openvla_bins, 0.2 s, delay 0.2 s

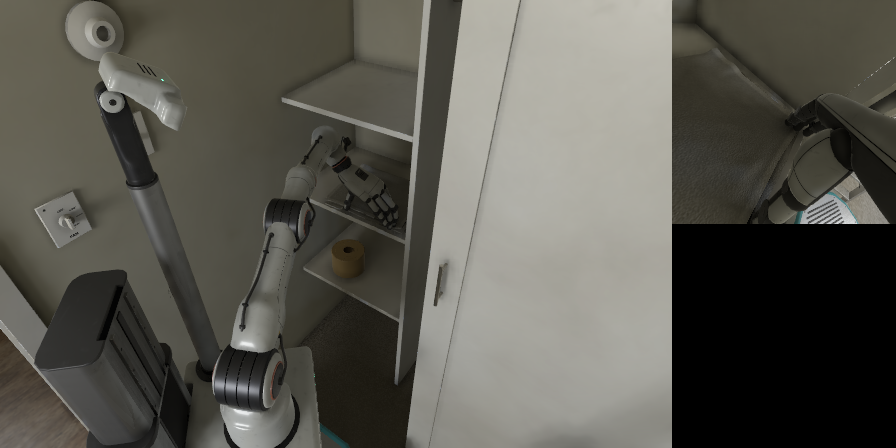R 116 -37 1486, 9 76 64, 88 24 -41, 136, tips 22 -22 173, 30 151 176, 6 154 176, -18 152 171, -40 149 144. Camera 1798, -4 -77 -64

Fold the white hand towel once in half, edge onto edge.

128 126 126 128 128 128 255 128 133 130 128 123 129 129 122 130 128 123 129 127 125 130
